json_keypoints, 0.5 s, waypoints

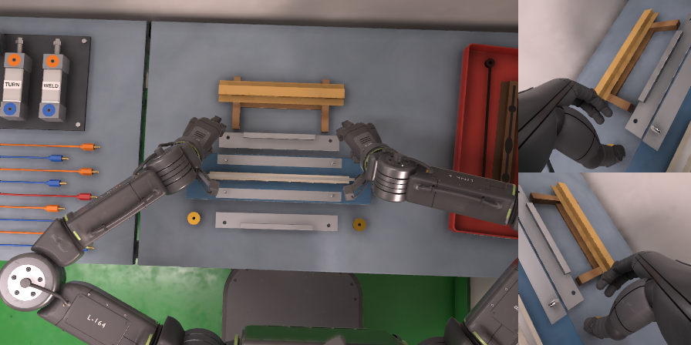R 486 -71 88, -1 0 -100, 90 43 -1, 35, tips 12 16 105, 20 63 105, 5 63 105, -8 34 55, -18 33 50. L 487 217 87, -1 0 -100, -91 42 1, 35, tips 12 -16 104, 20 -63 105, 5 -63 105, -8 -34 55, -18 -33 49. Base. Camera 300 108 1240, 11 1 -99, 3 -100 0
{"right": {"points": [487.4, -70.5, 207.6, 461.7, -82.2, 87.8, 511.2, -58.9, 87.4], "thumb": [12.4, 15.6, 104.8], "index": [20.4, 62.9, 105.2], "middle": [5.2, 62.9, 105.4], "ring": [-7.9, 33.5, 55.3], "little": [-17.5, 32.5, 49.7]}, "left": {"points": [487.7, 217.1, 207.3, 461.6, 228.8, 87.5, 511.5, 205.4, 87.1], "thumb": [12.4, -15.7, 104.3], "index": [19.9, -63.4, 105.2], "middle": [4.8, -63.3, 105.0], "ring": [-8.1, -33.8, 55.2], "little": [-18.3, -33.1, 49.4]}, "base": [0.0, 0.0, 0.000]}

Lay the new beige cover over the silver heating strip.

{"right": {"points": [615.2, -12.3, 172.4, 589.4, -19.2, 52.3, 642.1, -5.0, 52.5], "thumb": [12.5, 15.3, 104.8], "middle": [5.1, 62.9, 105.3], "ring": [-7.9, 33.6, 54.8], "little": [-17.3, 32.5, 49.6]}, "left": {"points": [616.2, 158.8, 172.0, 589.3, 166.0, 52.0, 642.6, 151.6, 51.9], "thumb": [12.5, -15.5, 104.4], "middle": [4.8, -63.4, 105.0], "ring": [-8.2, -33.6, 54.5], "little": [-18.2, -33.0, 50.5]}, "base": [0.0, -0.1, 0.000]}
